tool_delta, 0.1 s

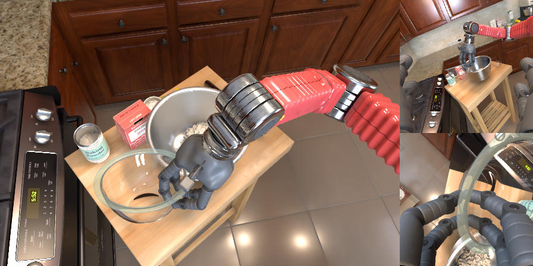R -30 556 189, -45 87 -23, -78 -26 57, 0, tips 18 -8 144, 18 6 145, -18 5 145, -18 -9 146. L 89 313 -285, -8 7 99, 93 37 5, 126, tips 18 74 147, 18 -74 147, -18 -74 147, -18 74 147. Camera 1738, 2 87 50, 100 -2 0

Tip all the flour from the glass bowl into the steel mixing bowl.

R501502504492490486500t499524485i500461470m501466477r500546458 L500500500500500500500
